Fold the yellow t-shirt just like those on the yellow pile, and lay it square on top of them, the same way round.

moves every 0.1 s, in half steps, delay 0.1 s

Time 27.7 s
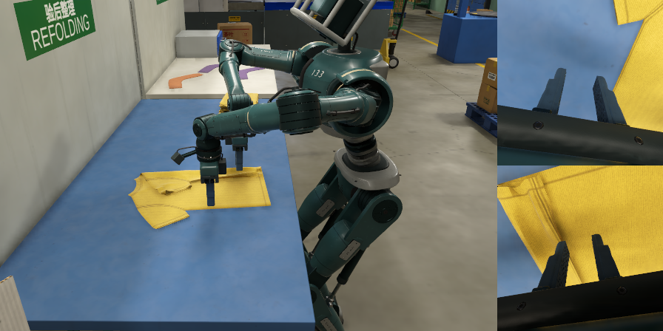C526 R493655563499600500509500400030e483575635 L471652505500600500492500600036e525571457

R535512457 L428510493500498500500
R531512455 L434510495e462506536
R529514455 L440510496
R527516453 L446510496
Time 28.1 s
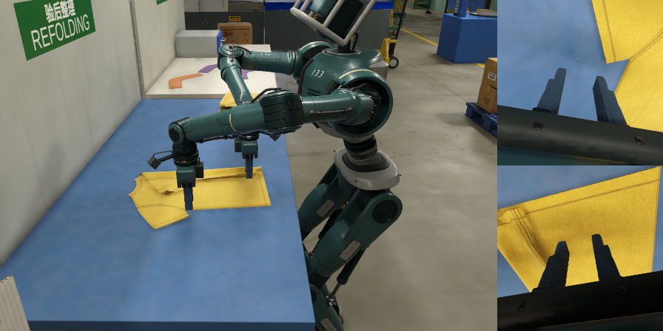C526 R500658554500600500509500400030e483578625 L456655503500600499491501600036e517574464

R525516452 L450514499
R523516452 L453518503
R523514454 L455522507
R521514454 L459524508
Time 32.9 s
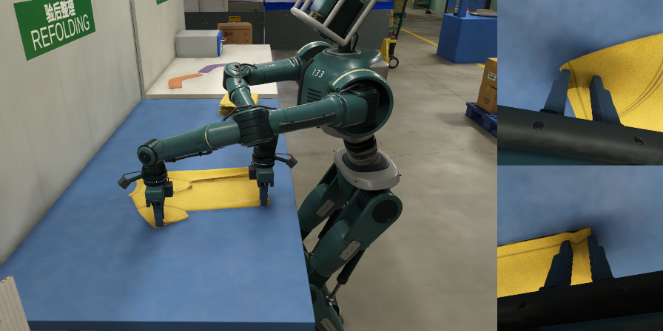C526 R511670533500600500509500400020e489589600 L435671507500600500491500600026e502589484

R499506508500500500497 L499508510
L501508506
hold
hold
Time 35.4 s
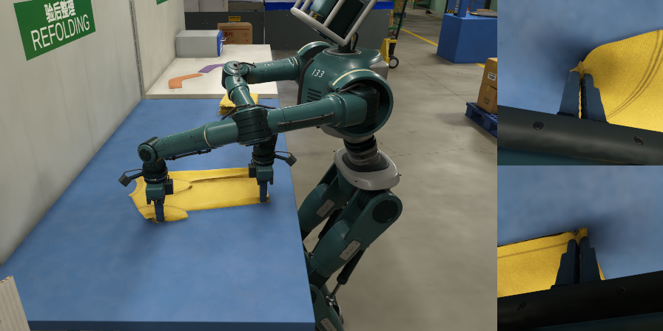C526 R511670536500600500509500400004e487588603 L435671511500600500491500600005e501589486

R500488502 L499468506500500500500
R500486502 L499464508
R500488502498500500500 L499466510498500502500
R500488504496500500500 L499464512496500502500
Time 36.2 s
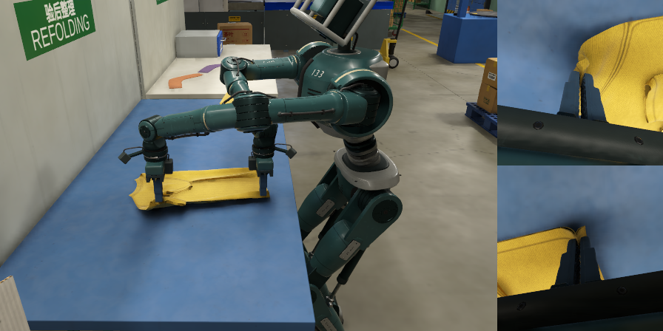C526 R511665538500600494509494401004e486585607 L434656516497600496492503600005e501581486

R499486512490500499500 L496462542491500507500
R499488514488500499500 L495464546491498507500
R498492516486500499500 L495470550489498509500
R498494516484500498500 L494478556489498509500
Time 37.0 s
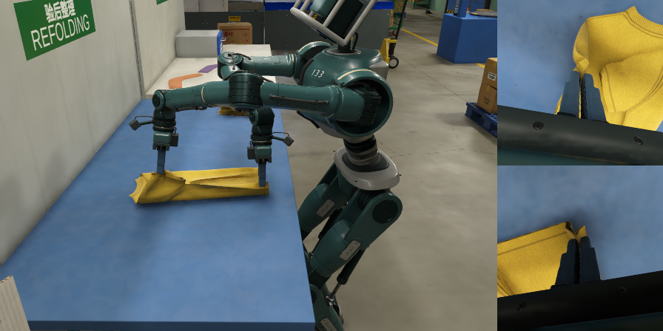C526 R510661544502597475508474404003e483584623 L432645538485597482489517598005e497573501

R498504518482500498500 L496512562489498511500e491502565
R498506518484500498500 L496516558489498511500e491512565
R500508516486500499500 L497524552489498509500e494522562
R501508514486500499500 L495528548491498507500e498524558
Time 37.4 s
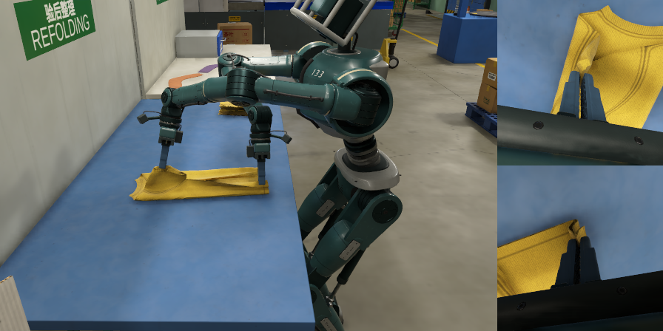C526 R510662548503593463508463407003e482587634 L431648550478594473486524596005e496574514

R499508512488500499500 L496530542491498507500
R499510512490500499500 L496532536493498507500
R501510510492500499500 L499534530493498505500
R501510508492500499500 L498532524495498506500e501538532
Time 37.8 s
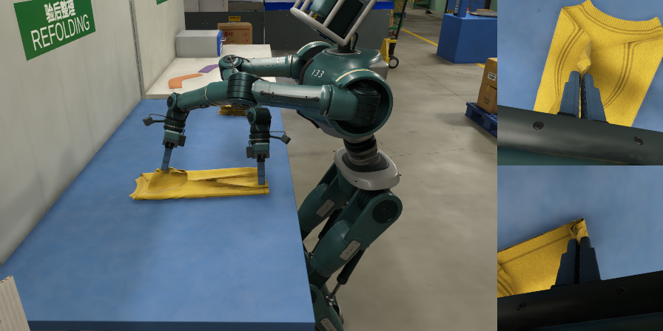C526 R510664551503589455508455411003e483590642 L430655559474591468483529594005e495579526

R499508506494500499500 L498532520496498504500e503540524
R500508504494500499500e503502508 L498532516496498504500e504540521
R500508504e503504508 L499528512e502532518
R500508504496500500500 L501528510e505528511
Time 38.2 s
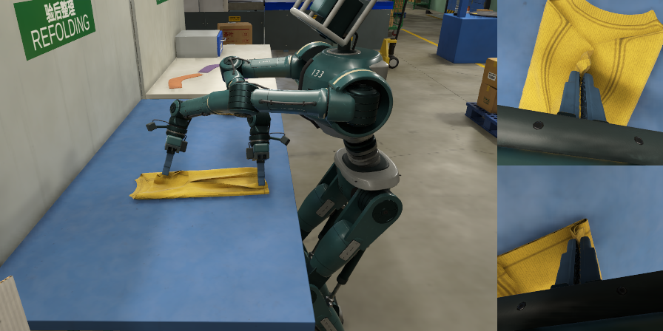C526 R510666552504587452508451413003e484592645 L430661563472589464481531593005e496587532

R500506502 L497524506500500502500
R502508500 L500522502
L500514500
hold
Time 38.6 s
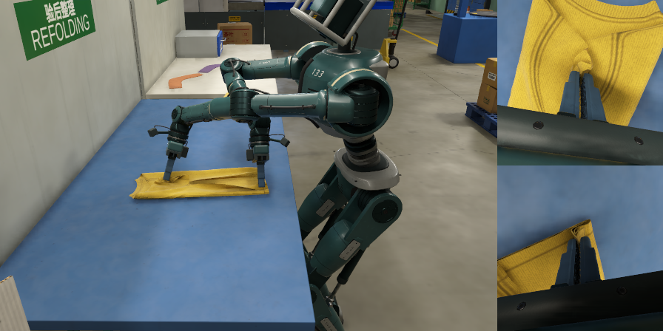C526 R510667552504587451507450414003e484594647 L430666564471589464481531593005e497592534

hold
hold
hold
R500498504504498500519 L500498502500500500519
R499496506508498501500 L499498506
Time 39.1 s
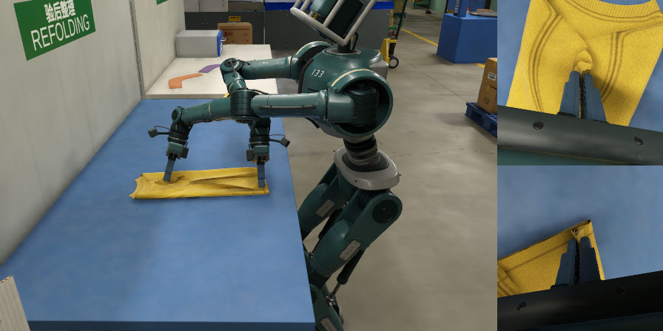C526 R510667552504587451508451413003e484594647 L430666564471589464481531593005e497593534

R499496508512500501500 L499496510504502502500
R499498510516500502500 L499498512508502503500
R499500512518500500500 L497500510510504501500
R499502514520500500500 L499502514514504501500
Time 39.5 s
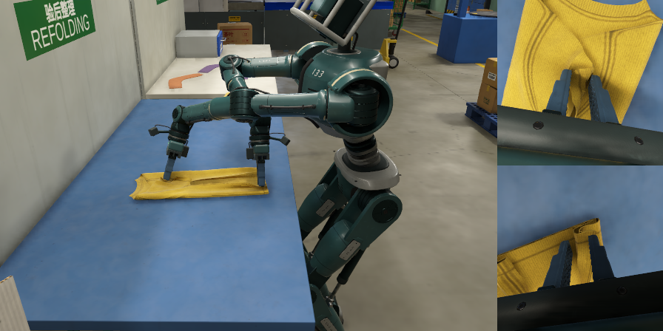C526 R510666554503591460509460409022e484591643 L429666566470590468481528594024e497592534

R497502514526500503500 L499502514518506502500
R499504512534500503500 L499504512520508502500
R501504512536500504500 L497504512522508502500
R499502514534500503500 L496504516522508502500
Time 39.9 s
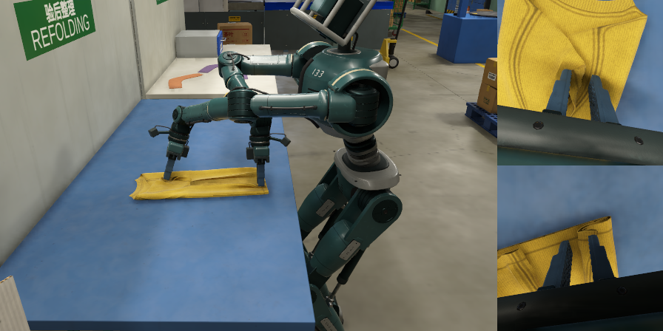C526 R510667557502598479509479403022e482586635 L429667569468593481486515598024e495591528

R498502518530500503500 L498504520520508502500
R498502520524500502500 L500504522518506502500
R498502522514500501500 L498502524512504501500
R498502524 L499502528
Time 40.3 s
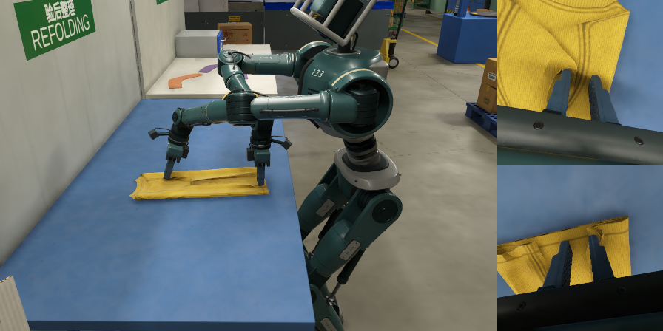C526 R509668561500600499510499400022e483583625 L429667573466594496491501600024e495591522

R499502526 L499502530
R498500524 L497500528
R498496522 L497500526
R498494520 L497498526
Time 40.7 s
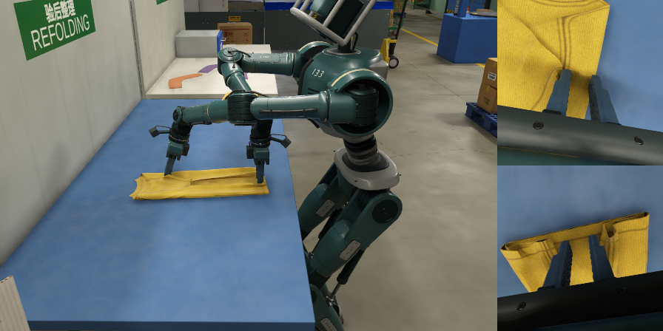C526 R509668566500600500509500400022e483582629 L428667579466594497491500600024e495592527

R500488518 L500492524504502498500
R498482516 L498484518508502501500
R499474512 L497474512508502501500
R499472508e503474514 L499470510508504501500
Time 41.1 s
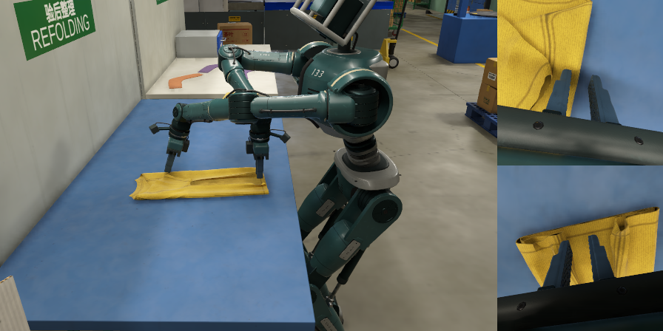C526 R508665569499600500510500400022e483580633 L428666583466594499492498600024e496593530

R500480504 L499478506
hold
L500500500
hold
hold
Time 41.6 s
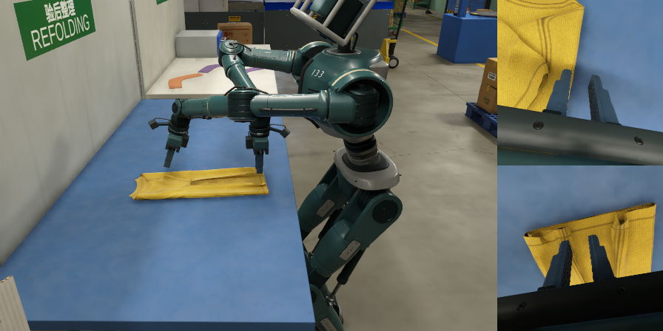C526 R508661571499600500510500400022e483576635 L428661585466594503494494600024e495590528

hold
hold
L500502500
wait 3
R500498496 L502492482500496498517
R501496490500502498500 L502484462499492494500
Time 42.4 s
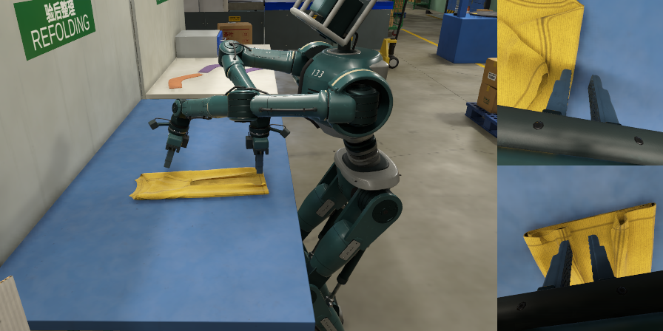C526 R508661571500600500510500400022e483576635 L428662585466594503494494600024e495590529

R501494486 L501480452499490494500
R501496486 L503482452499492494500
R499498486504500500500 L503484450499492492500
R500498482508500501500 L505484448499490492500
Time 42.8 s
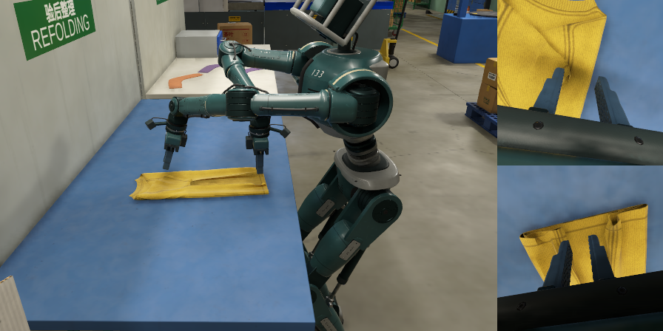C526 R509660568500600500509500400022e483576633 L428658576469595500488496599041e495587521

R502500478510500501500 L508484446499488492500
R504500476510500501500 L508484445499488492500
R502502476510500501500 L510486441497488490500
R503502474512500501500 L515488437497488490500
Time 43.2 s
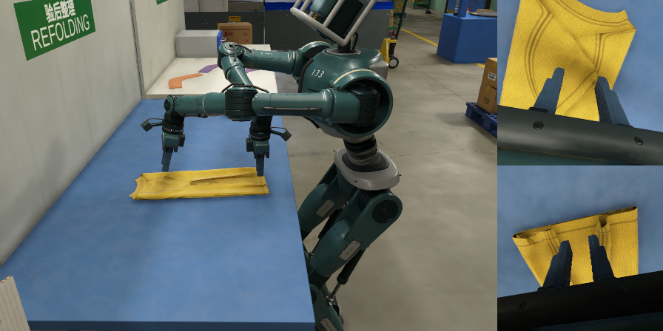C526 R509660564500600507509507401022e483576625 L430655564475597497479497598041e495584513

R503504472514500501500 L521490434501484490500
R505506468514500501500 L523492430503478490500
R505508470514500501500 L526492426505474490500
R502512476512500501500 L528492420505472488500
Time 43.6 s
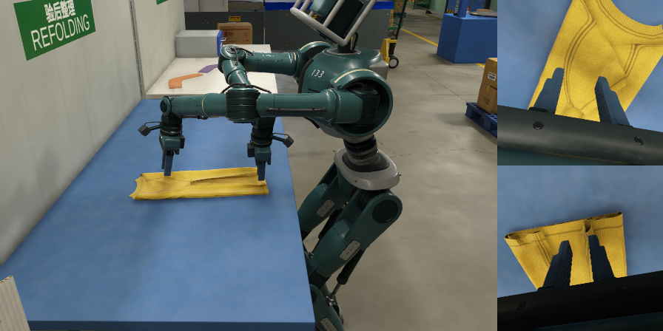C526 R510661558499599516509516402022e485578614 L434653550482598495467499595041e496581502

R502516484510500501500 L531494417505470488500
R501516490508500501500 L531496419505470488500
R502518498506500501500 L530496427505468488500
R502520502504500500500 L527496436507468489500e521492454
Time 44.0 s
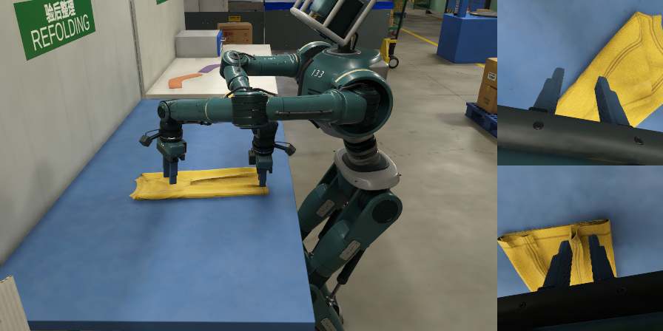C526 R510664554498597524508524403022e487580605 L440651533491600496448499585041e501580487

R499514508 L525498448509468491500
R499506514 L526500458511468493500
R498502520 L532502467511468495500
R498502524 L535502471513470495500
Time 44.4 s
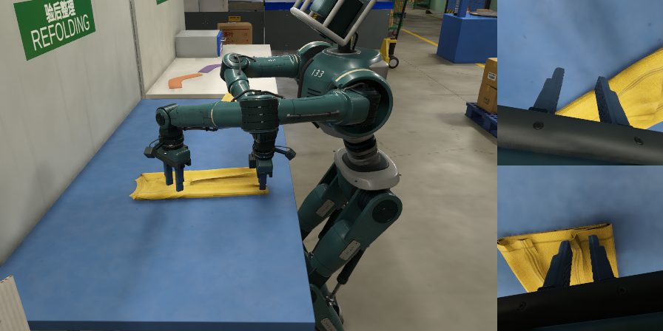C526 R510667556498597526508526404022e487582605 L446651521498600502429497570041e506579477

R499500526 L541500476513470495500
R500500524 L544500480512470497500
R497500526 L546500487510470497500
R497500526 L545500493510472497500
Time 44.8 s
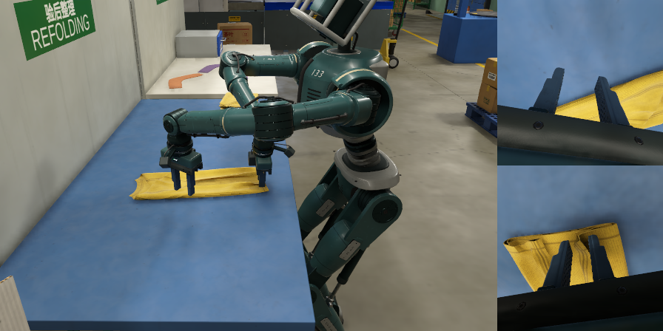C526 R510667561498597526508526404022e485581609 L454651516499599510415494552041e513579466

R497500526 L544500499511472495500
R498498524 L542500504511474495500
R498494522 L539500508510474497500
R498490520 L537500512510476497500
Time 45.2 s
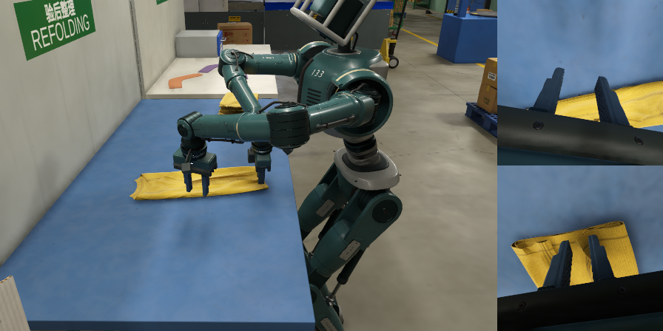C526 R509667566498597525508526404022e484580614 L463651516499598518406493533041e521580459

R498484516 L537502514511478495500
R499480514 L538504518511480495500e520498486
R498478516494506499500e499476530 L540504518511480495500
R498476518486512499500e497476552 L542504520511482495500
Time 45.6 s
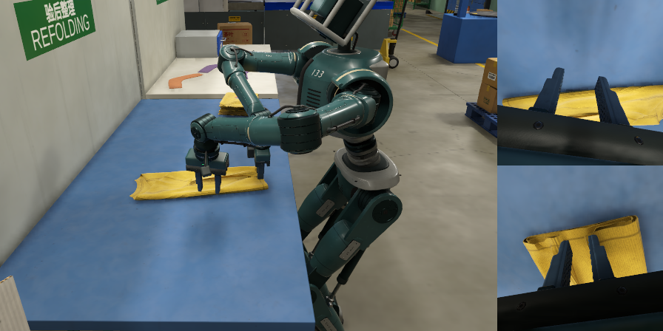C526 R509664570498597526508526404022e484577618 L472651519498597525401494516041e526580454

R496478520482516500500 L542506520509482495500
R496484518480518500500 L542508520509482495500
R496488516480516500500 L542508520509484495500
R497490514482514500500 L540508520509486495500
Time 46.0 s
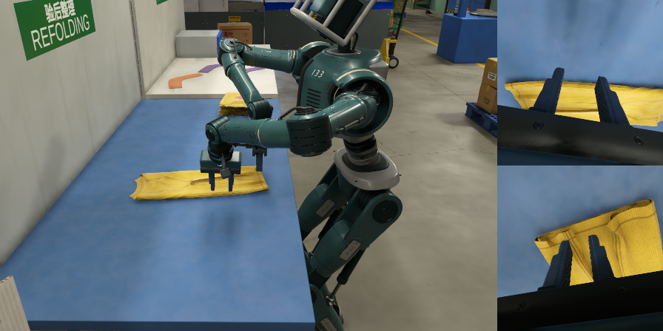C526 R508660574500599514498514401022e484574630 L481652523497595531400497502041e531581451

L525504515504490498500
R500498502498504500500
hold
R500500500500500500500
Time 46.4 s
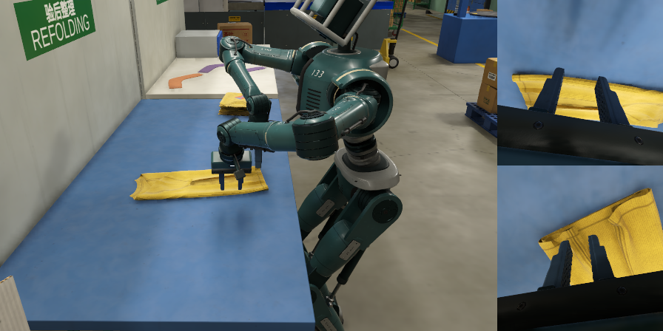C526 R508658575501600505491505401022e484573637 L486653526496594534400498494041e533582450

R500500502500500500518 L502500500
R497500506498506500500 L508500503
R497498512494512499500 L516502506502500498500
R496498516492516499500 L519502508
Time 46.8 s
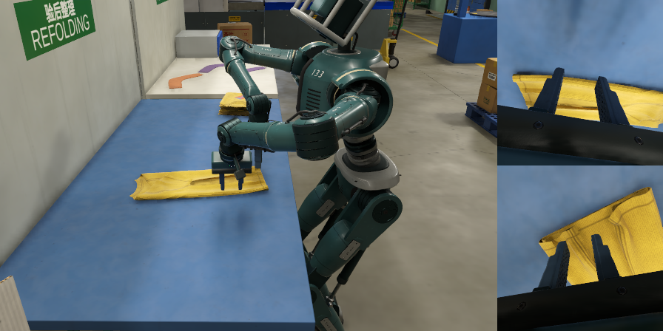C526 R508658576501600505489505401034e484573638 L487653526497594534400498494041e533582449

R496498516492518499500 L519500510
R496498516494518497500 L519500510502500500500
R496498516492518497500 L519502510
R494498516492520499500 L521504512502498500500
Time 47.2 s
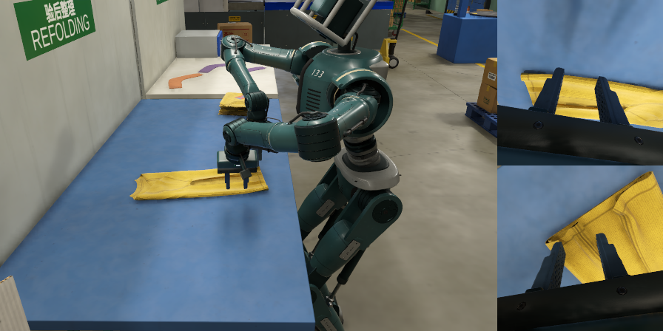C526 R507658579503600499477500403040e485574646 L491653528497593536400499494041e534582449

R494500516492522499500 L521502514
R494500516490522497500 L523502514502498498500
R496498516490524497500 L523504514504500498500
R496498516490526497500 L522506516
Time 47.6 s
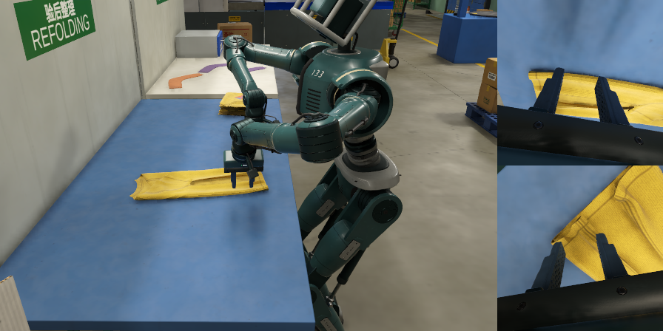C526 R506657582503600492462494408040e487575654 L495654531497593537400499493041e535583448

R495500514490526499500e514502538 L520504516502498500500
R495500514488526499500 L520504518502498500500
R495500512488528497500 L520506518504500500500
R497500510490528495500 L518506520504500498500
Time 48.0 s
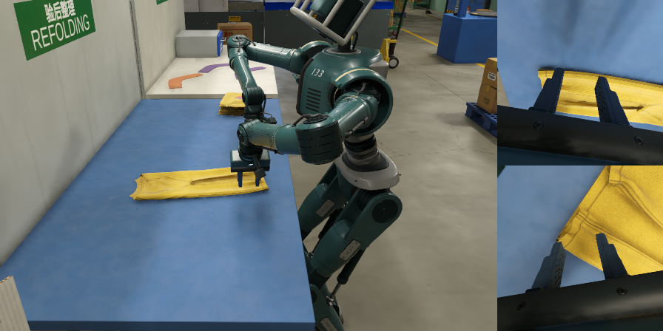C526 R505657585502599484445488417040e490576663 L500655534497592539400500492041e535583448

R497500508491530493500 L516506520
R495502508491530493500 L516506522
R495502508491530491500 L516508522
R497502508493528491500 L512508523
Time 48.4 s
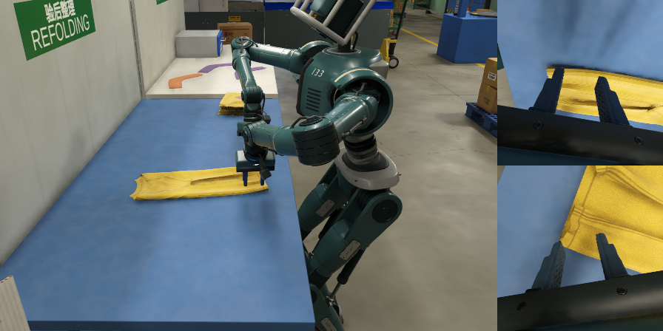C526 R504657587503597476428485432040e494579671 L504656539497591540400501492041e533585449

R497504506493528491500 L511508525
R498506504493528491500 L509510527e474500515
R498506504493526491500e514510520 L507510527e472500515
R498506504493524491500 L505510525e474504519
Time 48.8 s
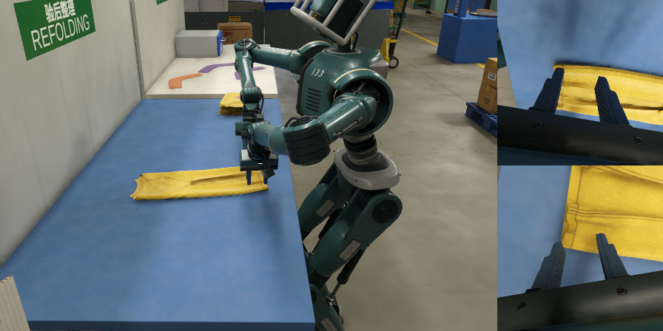C526 R503658588504595470414488450040e497582676 L506658544497591541400501492041e528585452

R498506502493524493500 L505510525e476506516
R498506500493524493500 L503510524
R500506500495522491500 L502510524
R500508498495520491500 L502508524
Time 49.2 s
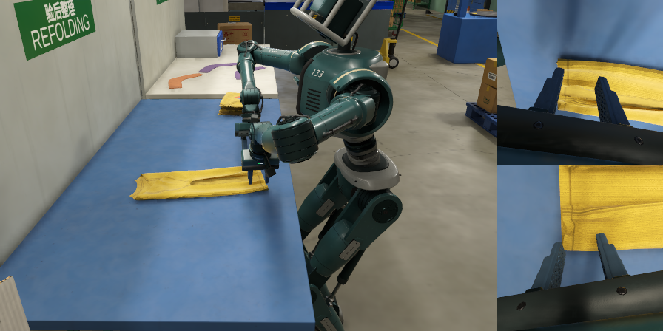C526 R503659589503594465407490465040e500584680 L507660549498591540400501492041e523587456

R501510494497518494500 L502508522
R501512492497518494500 L500508520
R501514490497518492500 L500510520
R501514488497516492500 L500510520
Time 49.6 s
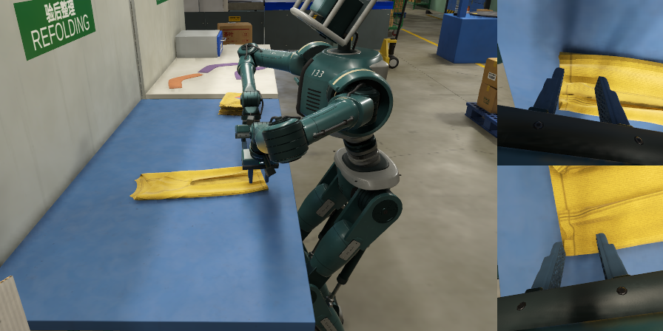C526 R503661588503592461402495481040e501587680 L508662554498591540400501492041e518588461

R501514488497514494500e493506491 L498508520
Re495500491
R500504498500504500500 L500500504
hold
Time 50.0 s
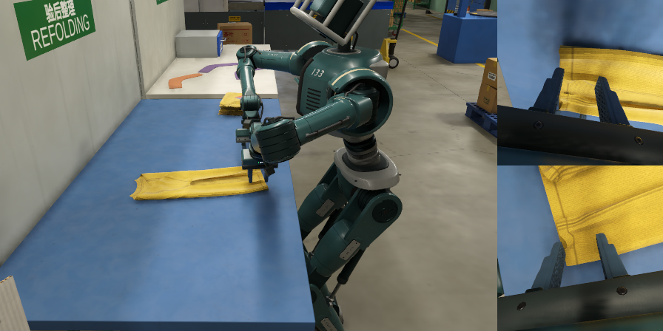C526 R503664586504591459400500490040e499588679 L507664558498591540400501492041e515590464

R500498500500500500500
hold
hold
R500502500
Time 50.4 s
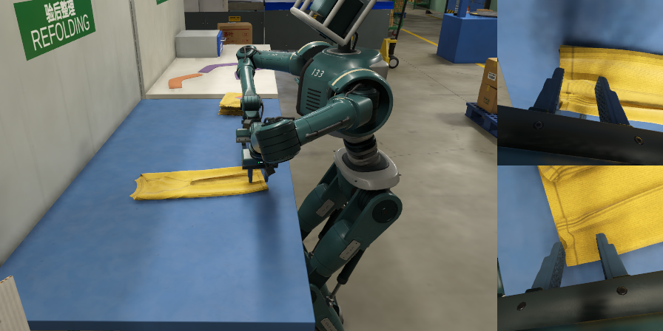C526 R503664586503591459400500491040e499589679 L508664558498591540400501492041e515590464

R500504500504500500500 L500506500496498502500
R500508500506500501500 L500510498494498501500
R498508500508500501500 L502512498492500499500
R500510500508500501500 L500512498490500499500
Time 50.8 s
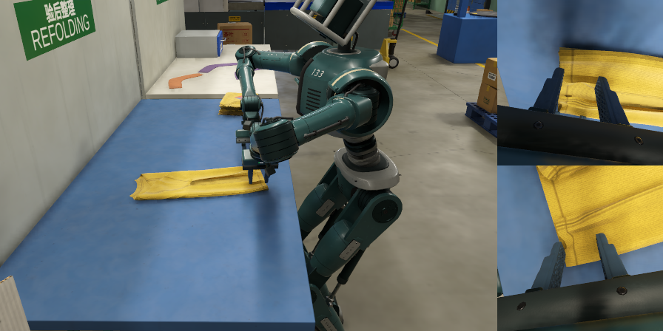C526 R503665586503592462400500491040e498589678 L508665557497593538400500491041e514590465

R500510500510500501500 L500512498490498499500
R502510500510500501500 L500512498492498501500
R500506500506500501500 L500510498494500501500
hold
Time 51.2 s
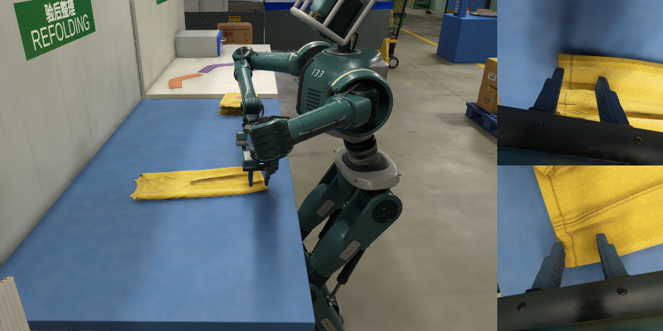C526 R503667586503595468400500491040e496589674 L508667557496595532400499491041e512591468

hold
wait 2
R500502500 L500502500
R500504500 L500504500
R500506500 L500506500
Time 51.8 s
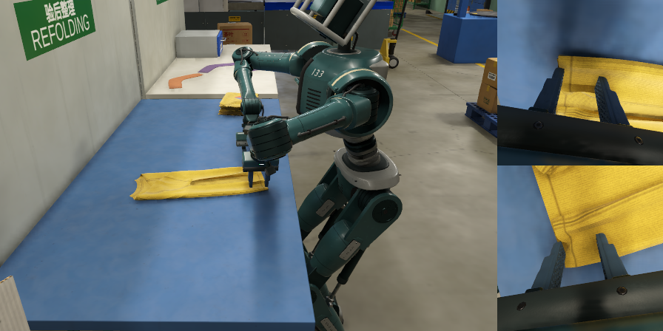C526 R503667586503595469400500491040e495589673 L508668557497595531400499491041e511591469

R500506500 L500506500
R500506500 L500506500500500500497
R500506500 L500506500500500500509
R500506500 L500506500
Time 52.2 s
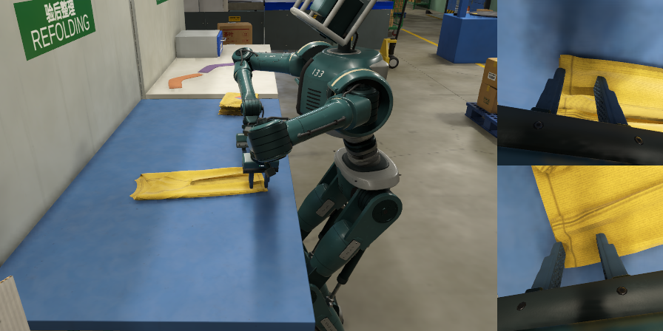C526 R503668586502595468400500491040e495590673 L508669557497595531400499491038e511592469

hold
hold
L500506500
R500506500
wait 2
R500504500502500500490 L500506500500500500490
R496504500502500500490 L496504500500500500490
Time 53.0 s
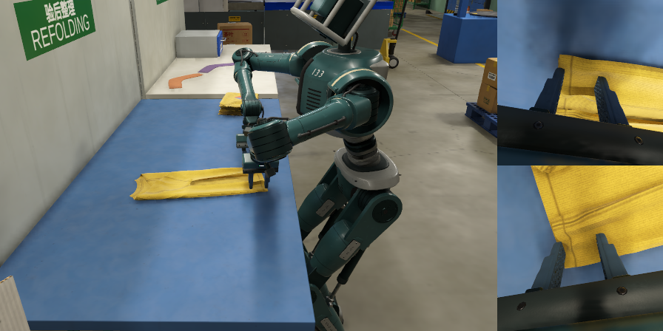C526 R503668586503595469400500491040e495590673 L508669557497595531400499491039e511592469

R492504499500500500490 L492504499500500500490
R488504501500500500490 L488506499498500500490
R488506501 L488506497
R492506499 L490504497
